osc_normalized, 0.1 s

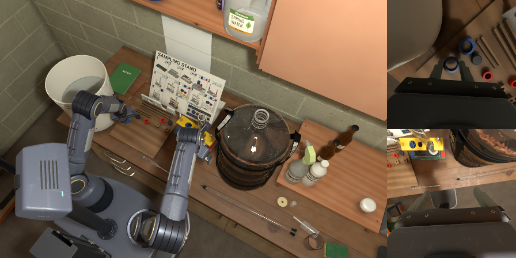R 393 -214 361, 17 -1 -98, -5 -100 0, 109. L 486 308 50, 16 16 -97, 71 -70 0, 40. Base. Camera 8 -456 1448, 39 25 -89, 51 -86 -2

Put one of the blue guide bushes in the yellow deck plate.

[-0.003, -0.001, 0.001, 0.000, 0.000, 0.000, -0.98, -0.039, -0.061, 0.032, -0.001, -0.001, -0.163, 0.99, 0.000, 0.000, 0.000]
